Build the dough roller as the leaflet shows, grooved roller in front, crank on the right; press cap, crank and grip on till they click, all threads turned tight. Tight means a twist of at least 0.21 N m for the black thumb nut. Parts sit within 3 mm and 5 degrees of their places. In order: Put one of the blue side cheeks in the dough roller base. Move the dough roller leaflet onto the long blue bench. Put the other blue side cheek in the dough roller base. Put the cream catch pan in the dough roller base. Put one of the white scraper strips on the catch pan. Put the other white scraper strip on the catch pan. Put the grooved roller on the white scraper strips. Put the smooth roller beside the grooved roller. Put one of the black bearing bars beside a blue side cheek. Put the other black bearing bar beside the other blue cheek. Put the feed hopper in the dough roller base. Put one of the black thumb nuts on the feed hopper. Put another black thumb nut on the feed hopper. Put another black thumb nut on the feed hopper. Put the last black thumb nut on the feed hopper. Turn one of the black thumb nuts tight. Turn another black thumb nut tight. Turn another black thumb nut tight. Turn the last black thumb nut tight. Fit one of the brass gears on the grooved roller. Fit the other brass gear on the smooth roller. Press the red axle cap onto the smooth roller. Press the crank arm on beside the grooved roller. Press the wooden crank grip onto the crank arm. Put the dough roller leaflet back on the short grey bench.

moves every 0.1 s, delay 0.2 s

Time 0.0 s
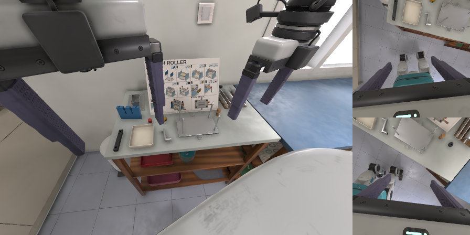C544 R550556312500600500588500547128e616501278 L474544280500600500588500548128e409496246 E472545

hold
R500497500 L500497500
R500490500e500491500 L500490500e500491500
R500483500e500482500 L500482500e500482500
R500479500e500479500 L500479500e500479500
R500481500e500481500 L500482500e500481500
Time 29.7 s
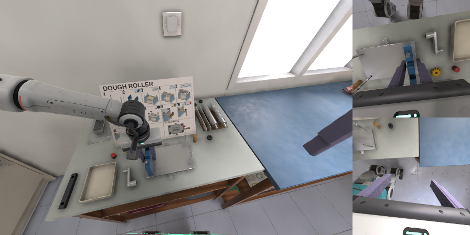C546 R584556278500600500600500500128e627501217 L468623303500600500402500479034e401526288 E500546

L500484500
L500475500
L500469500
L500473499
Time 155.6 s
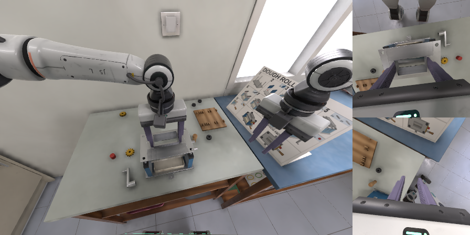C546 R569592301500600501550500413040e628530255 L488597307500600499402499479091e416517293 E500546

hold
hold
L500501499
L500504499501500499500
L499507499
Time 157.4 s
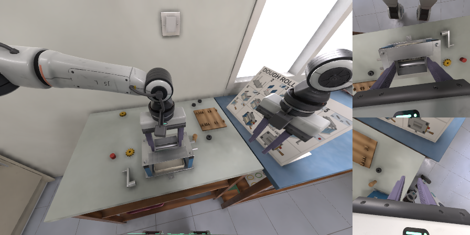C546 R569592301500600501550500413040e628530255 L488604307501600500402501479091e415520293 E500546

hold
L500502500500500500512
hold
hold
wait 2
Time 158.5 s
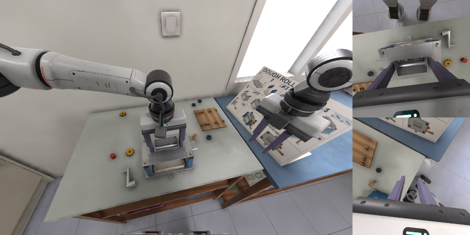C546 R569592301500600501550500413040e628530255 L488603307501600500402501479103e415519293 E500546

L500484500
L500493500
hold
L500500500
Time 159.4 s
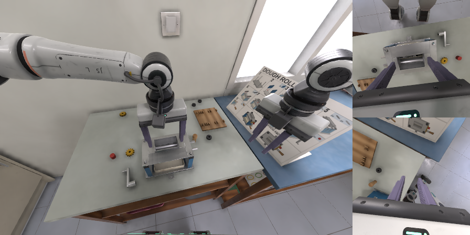C546 R568592302500600501550501413040e627530257 L487595307501600500402501479103e413516292 E500546

R473524534500508500500 L457494496500500500460
R469527538500510500500 L448497496
R467529540501510500500 L444499495499500501475e452503470
R467530541501510500500 L443500495e455504466
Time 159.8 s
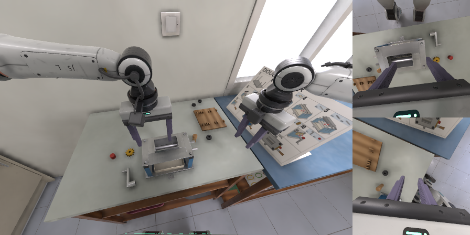C546 R558601314500600500540500408043e617533272 L472592305501600501402501479074e397516284 E500546

R470530538501510500500 L443500494
R474531533501508500500e467512525 L443500495
R481527524501506501500e475510517 L446501495
R490519513 L451501495
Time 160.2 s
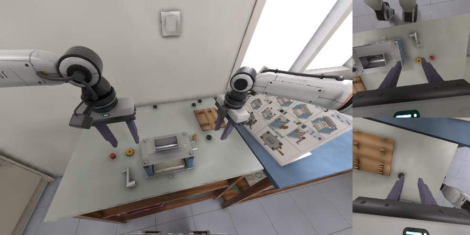C546 R545614331501600499526499403043e601538287 L447592303501600500402501479060e377519266 E500546

R496511506502501500500 L462500496
L476500497
L487500499
hold
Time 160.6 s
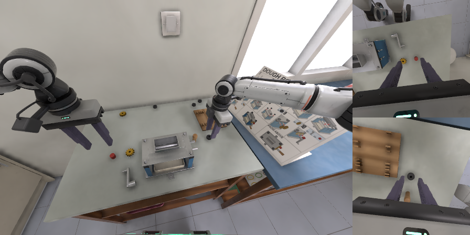C546 R540622337501600500522500402043e597540289 L427592301501600500402501479060e368524253 E500546

hold
hold
R500506500
R501512500499501501500
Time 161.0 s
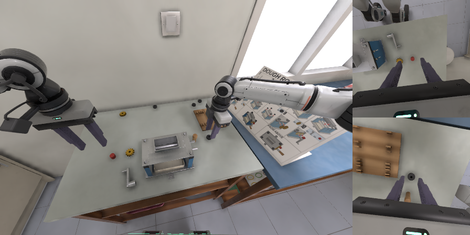C546 R540622337501600501522501402043e597540289 L425592300500600500402500479060e368525252 E500546

R501519500
R501522500
R500517500
R500510500
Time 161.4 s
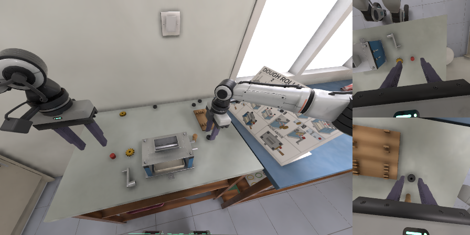C546 R541628337500600500521500402043e596544289 L425592300500600500402500479060e368525252 E500546

hold
hold
hold
R501500500500500500460
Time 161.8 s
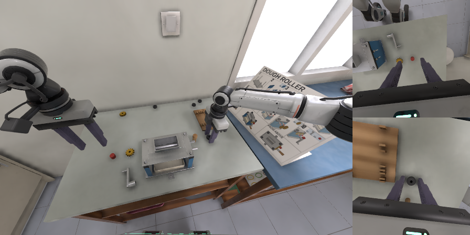C546 R541632337500600500521500402043e596546289 L425592300500600500402500479060e368525252 E500546

R501500500500500500460
R500500500500500500460
hold
R500500500500500500473
hold
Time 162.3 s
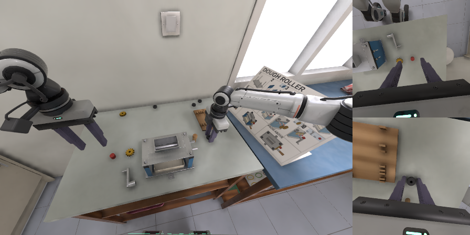C546 R541632337500600500521500402027e596546289 L425592300500600500402500479060e368525252 E500546

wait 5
R499495500
R498487500
R496474499
R492462497e502480500
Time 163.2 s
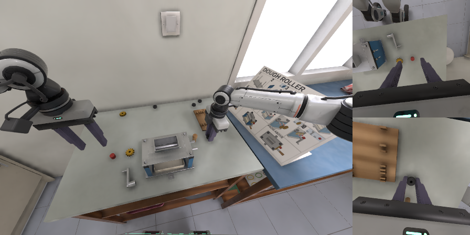C546 R540629337500600500521500402026e596545289 L425592300500600500402500479060e368525252 E500546

R485455494e497476503
R479453491e493477504
R471459488e486480507
R463467486
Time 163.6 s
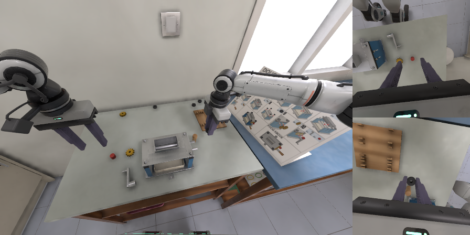C546 R534611334500600500521500402026e595535290 L425592300500600500402500479060e368525253 E500546

R457475483
R455481481500499500500
R460488484
R468494487
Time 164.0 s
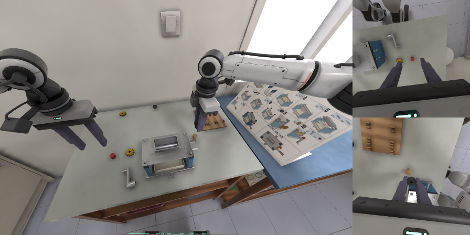C546 R516598327500600500522500402026e584529295 L425592300500600500402500479060e368525252 E500546

R480499492
R491503497
R497504499
hold
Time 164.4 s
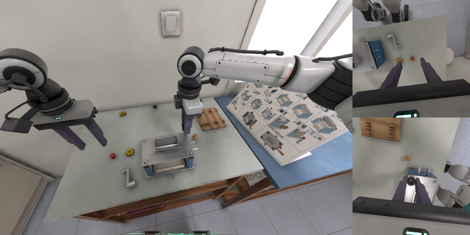C546 R507597323500600500522500402026e577529297 L425592300500600500402500479060e368525253 E500546

hold
hold
R501503501
R501506501500501500500
R501508501
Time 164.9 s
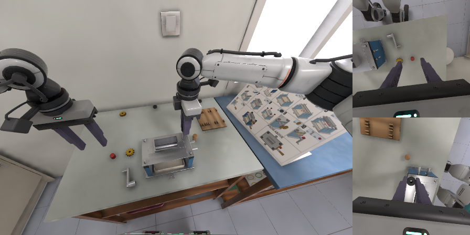C546 R506598323500600500522500402026e577530297 L425592300500600500402500479060e368525252 E500546

R500509501
R500507501
R500505500
hold
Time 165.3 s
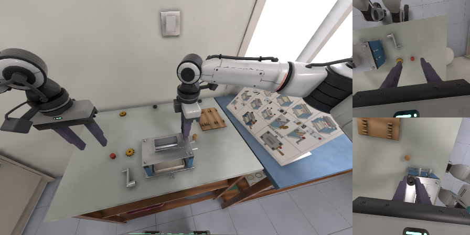C546 R506602323500600500521500402026e577531297 L425592300500600500402500479060e368525252 E500546

hold
hold
R500500500500500500510
hold
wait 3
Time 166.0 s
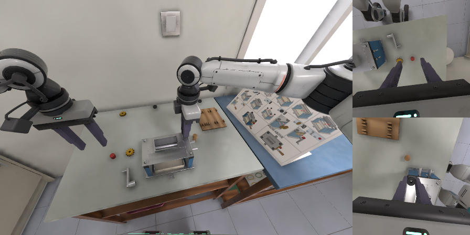C546 R506602323500600500521500402026e577532297 L425592300500600500402500479060e368525252 E500546

hold
R500494500e501492499
R500484500e500488499
R500482500
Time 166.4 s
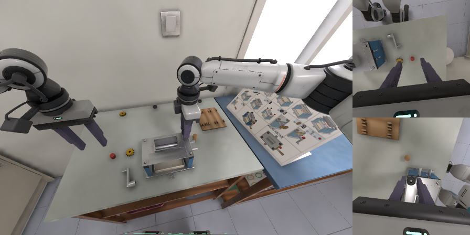C546 R507602323500600500521500402036e577530297 L425592300500600500402500479060e368525252 E500546

R500491500
hold
hold
hold
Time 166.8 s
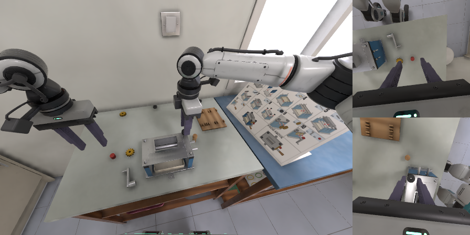C546 R507597323500600500521500402036e577528297 L425592300500600500402500479060e368525252 E500546

R504497499500499500500 L502502507501500500500
R511494497500497500500 L506505516503500501483
R525492492500491500500 L514508530506500502500
R539492487500485500500 L520512544508500502500e519494531
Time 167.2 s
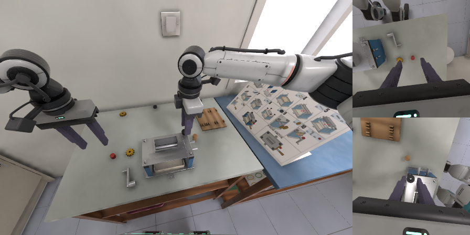C546 R509595322500600500523500403036e580528296 L427593304500600502402500479060e369524255 E500546

R549494483500480500500 L523514553510500502500e524495535
R554496481500478500500 L524515557512500502500e527498535
R556498480500477500500 L525516558513500502500
R557499480499476499500 L525516558513500502500
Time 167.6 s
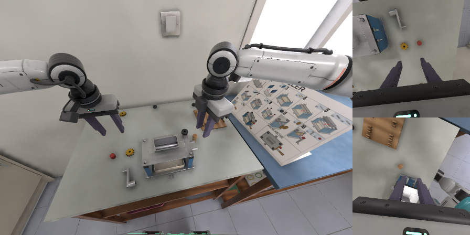C546 R529593315499600501549502413036e600528287 L436599326496599515402499479060e379522270 E500546

R557499480499476499500 L525515558512500502500
R556499481499477499500 L525514558512500502500
R553499482499479499500e534503455 L525514559513500502500e537509526
R547500483499481499500 L525515559513500502500e540511524
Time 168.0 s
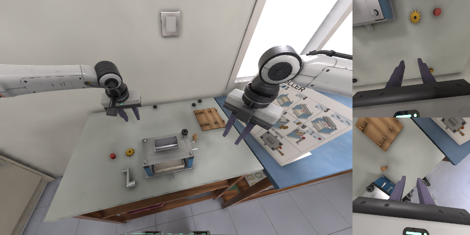C546 R554592307499600501577502437036e620531269 L447606352492595532402499479043e394526285 E500546

R533500488500486499500 L525515558512501502500e541516521
R519499494500492499500 L523516557512501502500e542519518
R509499498 L520517554512500501500
R503500499499499499500 L516518547510500501500
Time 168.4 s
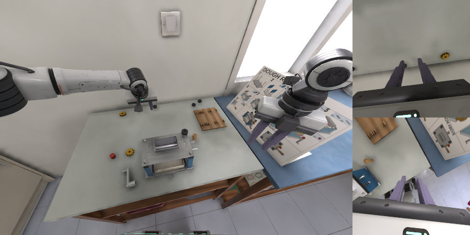C546 R570592302499600501589501455036e629532254 L457613377489587547402499479043e413533295 E500546

R500501500 L510515533507500501500
L504510519
L500505509
hold
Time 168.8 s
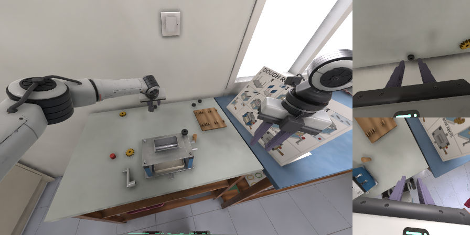C546 R570592301500600501590500456036e629532254 L462620392488583555402500479043e427541298 E500546

hold
hold
hold
hold
L499505504
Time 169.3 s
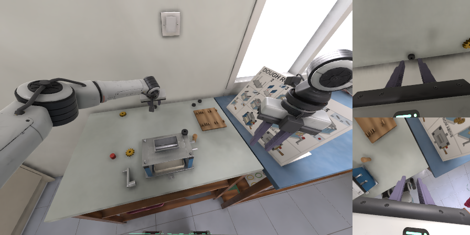C546 R570592302500600501590500456036e629532254 L462620393488582556402500479043e428542298 E500546

L498512508
R500500500 L497519511501500500500
L496521514
L497517512
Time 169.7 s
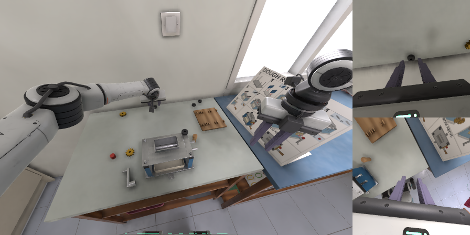C546 R570592302500600501590500456036e629532254 L461625396488582556402500479043e431546298 E500546

L499510507
L499504503
L500501501
hold
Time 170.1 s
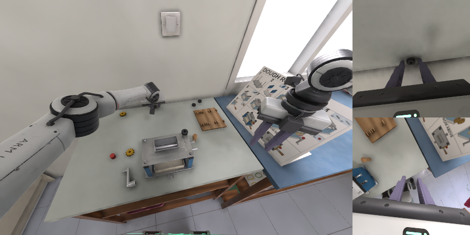C546 R570592301500600501590500456036e629532254 L460630399488582556402500479043e437552297 E500546

hold
L500500500500501500460
L499500500500501500460
L500499500500500500460
hold
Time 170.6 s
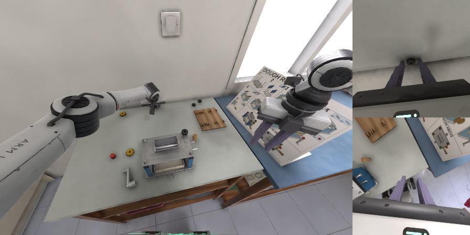C546 R570592302500600501590500456036e629532254 L460630400489582557402500480043e437552297 E500546

L500500500500500500472
hold
hold
hold
